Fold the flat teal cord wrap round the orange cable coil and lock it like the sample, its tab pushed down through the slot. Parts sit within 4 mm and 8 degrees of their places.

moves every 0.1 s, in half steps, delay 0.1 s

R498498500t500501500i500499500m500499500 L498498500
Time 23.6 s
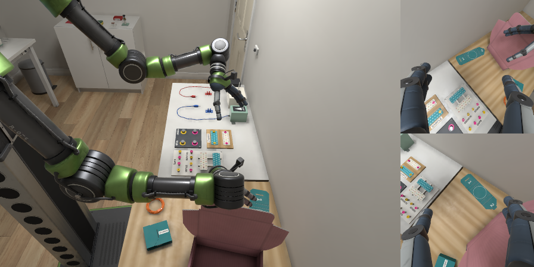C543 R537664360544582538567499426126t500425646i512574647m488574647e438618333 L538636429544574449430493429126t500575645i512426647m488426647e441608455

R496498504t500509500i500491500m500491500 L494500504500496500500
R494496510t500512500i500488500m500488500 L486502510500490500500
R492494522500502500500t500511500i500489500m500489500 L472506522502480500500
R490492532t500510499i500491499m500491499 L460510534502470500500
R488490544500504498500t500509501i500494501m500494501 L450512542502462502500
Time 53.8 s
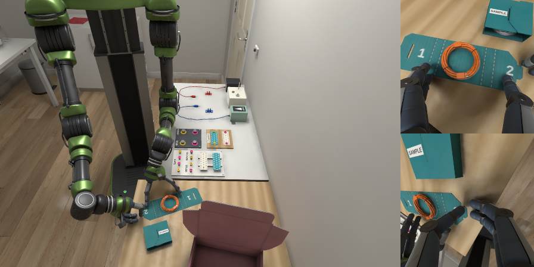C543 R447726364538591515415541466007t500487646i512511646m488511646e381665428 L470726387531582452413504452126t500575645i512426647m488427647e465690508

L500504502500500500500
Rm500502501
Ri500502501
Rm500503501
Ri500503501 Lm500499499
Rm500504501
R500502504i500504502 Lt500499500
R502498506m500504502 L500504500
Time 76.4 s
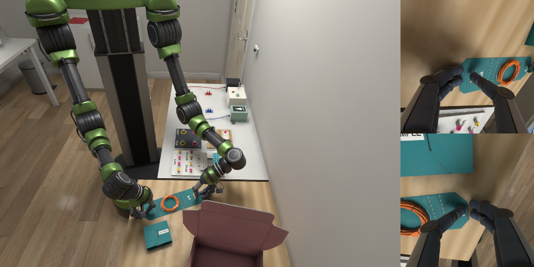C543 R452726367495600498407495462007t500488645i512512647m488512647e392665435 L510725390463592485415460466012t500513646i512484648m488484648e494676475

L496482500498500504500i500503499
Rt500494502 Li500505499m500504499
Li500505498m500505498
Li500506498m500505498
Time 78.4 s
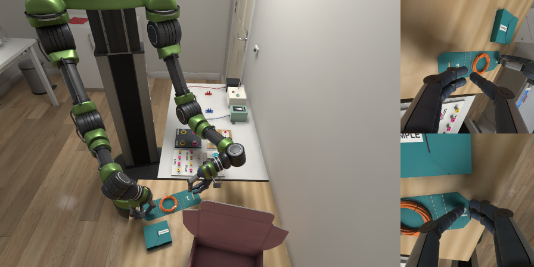C543 R452726367495600498407495463010t500486646i512512647m488512647e392665435 L501710387446581478425442469006t500513646i512490646m488490646e493677475

L436500476492500518500i500498500
Rt500495502 L438512476492500520500
L444524478492500520500
L450534482492500520500
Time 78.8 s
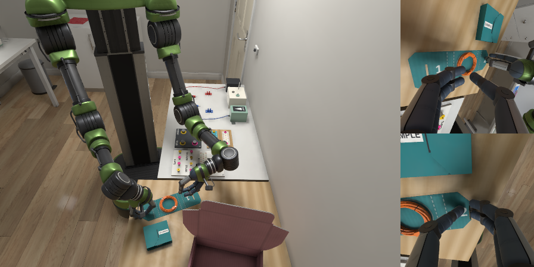C543 R452726367495600498407495463009t500486646i512512647m488512647e392665435 L491710382438575475431433472008t500513646i512488646m488488647e490677474

L466540488492500516500
L486542498494500512500
Rt500495502 L510542506
L528540512500500502500
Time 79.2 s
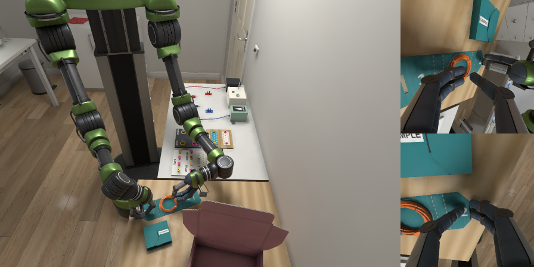C543 R452726367495600498407495462009t500486646i512512647m488512647e392665435 L486717381432568472437427474008t500513646i512488646m488488647e490677473

L534534514502500498500
L530528514502500494500
Rt500496502 L524518512506500486500
L520510510510500476500
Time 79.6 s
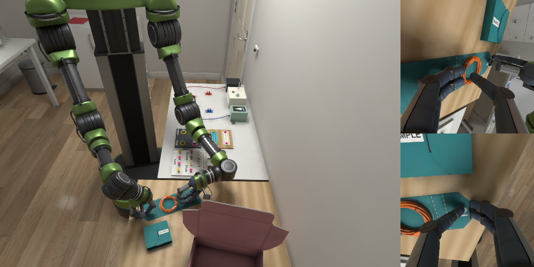C543 R452726367495600498407495462009t500486646i512512647m488512647e392665435 L491722383433569473436427474008t500513646i512488646m488488647e493675472

L516504508512500470500
L514504508512500470500t500501500m500499500
L512504506510500474500t500504500i500497500m500496500
L506502504508500480500
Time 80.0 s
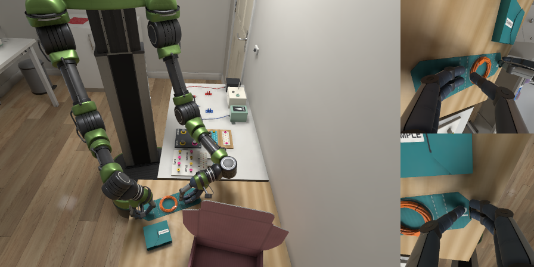C543 R452726367495600498407495462009t500487646i512512647m488512647e392665435 L494724384444580477426439470009t500514646i512488646m488488647e491677474

Li500497500
Lm500499500
hold
L498498500500500498500
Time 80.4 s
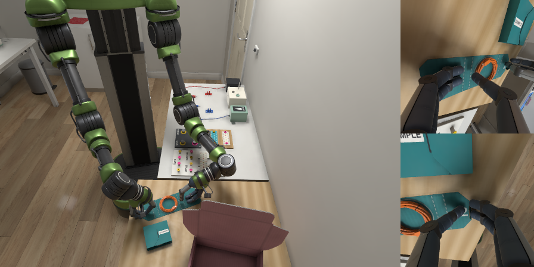C543 R452726367495600498407495462009t500487646i512512647m488512647e392665435 L495724384449584480423445468015t500517646i512485646m488484647e491677474

hold
hold
hold
hold
L504496502500500498500t500496500i500503500m500504500
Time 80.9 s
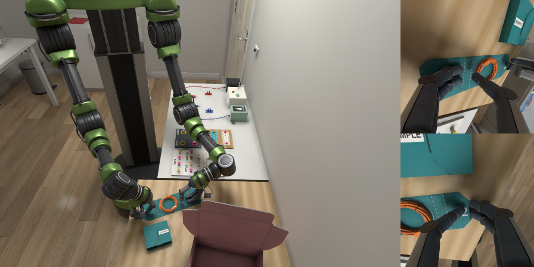C543 R452726367495600498407495462009t500487646i512512647m488512647e392665435 L495724384450584480422446468016t500517646i512484646m488484647e490677474

L510490504502500494500t500493497i500505498m500505498
L522486510504500490500t500497500i500503500m500503500
L532486514504500488500t500493497i500505498m500505498
L544490518506500486500t500487494i500509496m500510496
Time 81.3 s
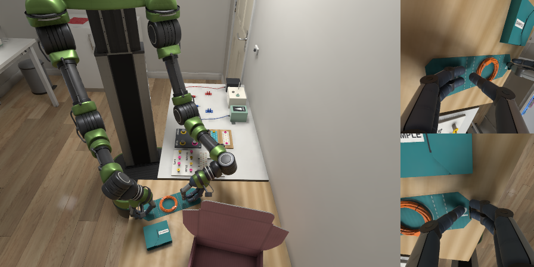C543 R452726367495600498407495462009t500487646i512512647m488512647e392665435 L498723385453586481420450467006t500511644i512489646m488489646e491677474

L550494520506500486500t500499500i500501500m500501500
L554496522506500486500t500506503i500497502m500496502
L552500522504500488500i500495503
L544506520504500490500
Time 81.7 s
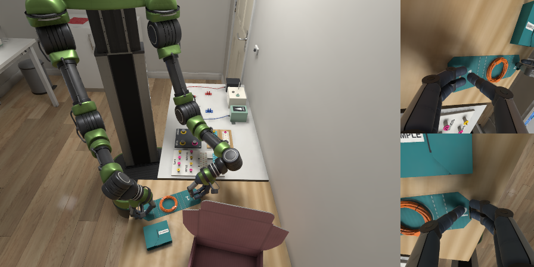C543 R452726367495600498407495462009t500487646i512512647m488512647e392665435 L506722388460590483417457466005t500511645i512489646m488489646e493676474

L532512516
L520516510502500496500
L514518506
Rt500496501 L508518504
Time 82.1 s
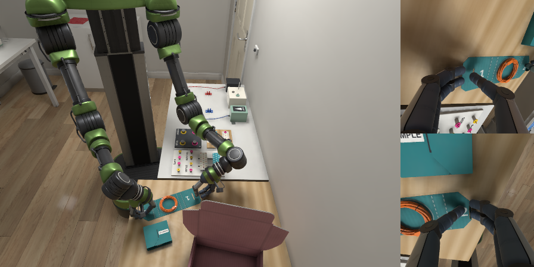C543 R452726367495600498407495462009t500487646i512512647m488512647e392665435 L511725391462591485415459466007t500513645i512488646m488488646e495676474

L502516502
L500512500
L498506500
hold
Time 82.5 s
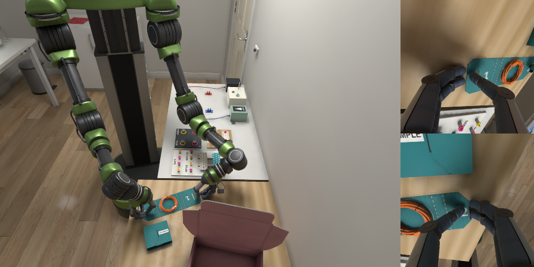C543 R452726367495600498407495463009t500487645i512512647m488512647e392665435 L512726391463591485415460465006t500513645i512490646m488490646e495675474

L496504500i500497501
Rt500496502 Lm500497501
Lm500497502
Li500496502m500496502
hold
Li500495502m500495502
L494500500
L492496500i500495502
R496510504 L488496498i500494502m500495502
L486498496i500495502m500495502
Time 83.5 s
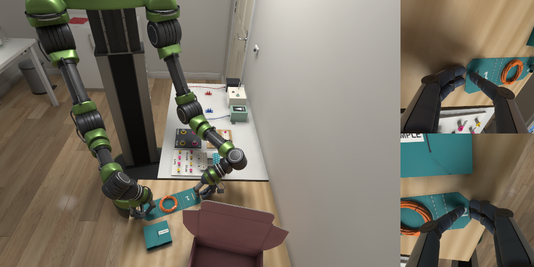C543 R452726367495600498407495462009t500487645i512512647m488512647e392665435 L511726391463592485415460465008t500513645i512487647m488487647e495676474

L484500496
L486500496i500498501m500498501
Rt500496502 L488498498
L490492500i500499501m500499501
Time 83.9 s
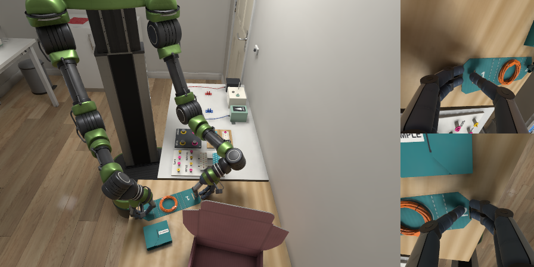C543 R452726367496600498407495462008t500487645i512512647m488512647e392665435 L509725390463592485415460465010t500513645i512486647m488486647e494676474

L492486500500500502500
L494478500498500504500i500501500m500501500
L492468498496500508500i500503499m500503499
L490458498494500514500
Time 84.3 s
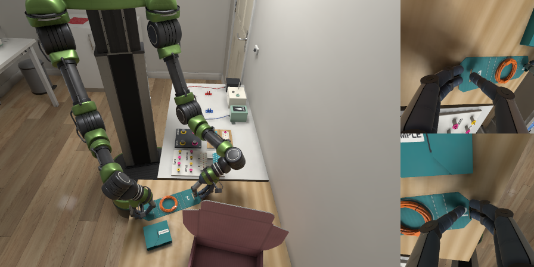C543 R452726367496600498407495462008t500487646i512512647m488512647e392666435 L508723390461591484416458466010t500513645i512486648m488486648e494676475

L484452496494500518500i500502499m500502499
L478448492492500520500
L468450488492500520500
L460454486492500520500
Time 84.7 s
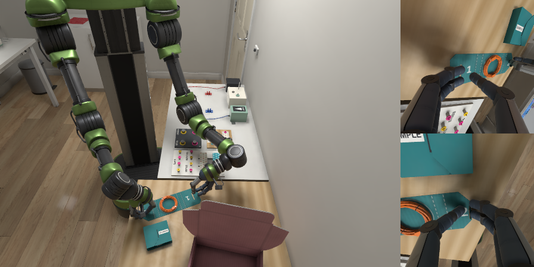C543 R452726367496600498407495462008t500487646i512512647m488512647e392666435 L505715388452586480421448468008t500513645i512488647m488488647e494676475

L452462482494500518500
L444468480494500514500
L438480478494500514500
L436490476494500516500
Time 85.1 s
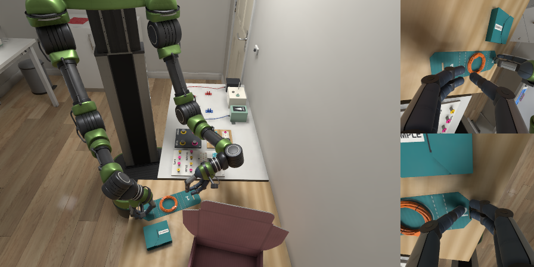C543 R452726367496600498407495462008t500487646i512512647m488512647e392666435 L497709385445580477426440469008t500513645i512488647m488488647e492677475

L436504476492500520500
L440516476492500520500
L446530480492500520500
L456538484492500518500
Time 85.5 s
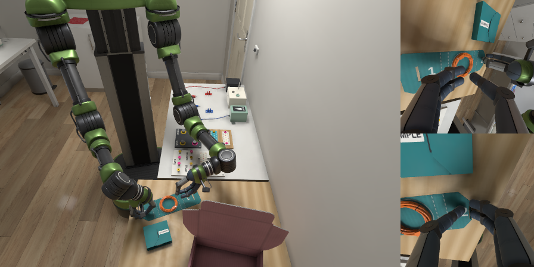C543 R452726367496600498407495462008t500487646i512512647m488512647e392666435 L487711381437573474432432472008t500513645i512488647m488488647e490677474

Rt500496501 L474542492494500516500
L496542500494500510500
L516540508498500504500
L530538514
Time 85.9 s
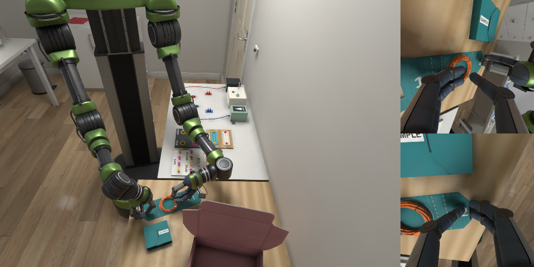C543 R452726367496600498407495462008t500487645i512512647m488512647e392666435 L485718380432568472437426475008t500513645i512488647m488488647e490676473

Rt500496502 L534532516502500496500
L530524514502500492500
L522514510506500482500
L518508508510500472500
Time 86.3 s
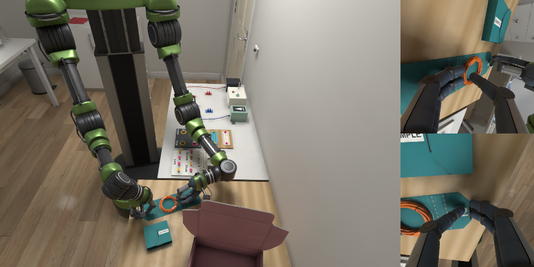C543 R452726367496600498407495462008t500487645i512512647m488512647e392666435 L490723382434570473435429474008t500513645i512488647m488488647e492676472

L514504508512500468500
L514504508512500472500t500504500i500497499m500497499
L508504506510500478500
L504502502506500484500i500497500m500497500
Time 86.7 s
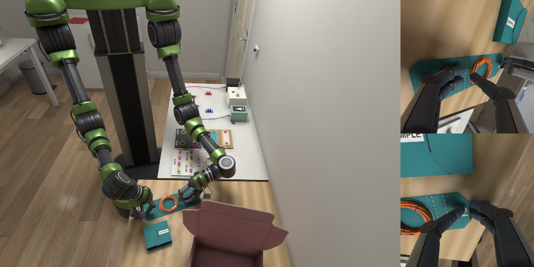C543 R452726367496600498407495463009t500487645i512512647m488512647e392666435 L493724383446581478425442469012t500515645i512486646m488486646e491677474

Rt500496502 L500500500504500490500
L498498500
hold
hold
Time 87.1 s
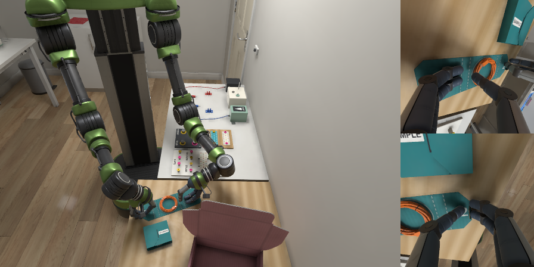C543 R452726367496600498407495462008t500487645i512512647m488512647e392666435 L493724384449584480422445468015t500517645i512485647m488485647e490677474

hold
L506494504500500496500t500498499i500502499m500502499
L514490506502500494500t500489496i500509497m500509497
L526488512504500492500t500498499i500502499m500502499
L534486516504500490500t500489496i500509497m500509497
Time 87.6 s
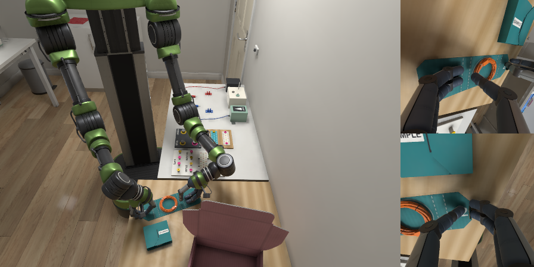C543 R452726367496600498407495462008t500487645i512512647m488512647e392666435 L495723384451585480421447468005t500511643i512489645m488489645e490677474

L544488520504500488500t500503503i500499502m500498502
L552492522506500486500t500496499i500503499m500503499
L556496524506500486500t500505503i500496502m500496502
L556498522506500486500
